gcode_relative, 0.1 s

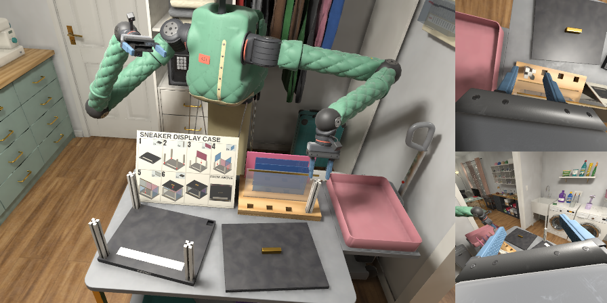R 575 -62 1403, 55 84 -7, 83 -52 20, 110. L 534 613 1044, 37 11 -92, 31 -95 1, 52. Base. Camera 1466 572 1767, -76 -27 -59, -37 93 5

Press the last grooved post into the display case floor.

T1 G91 G1 X0.3 Y-0.1 Z-0.1
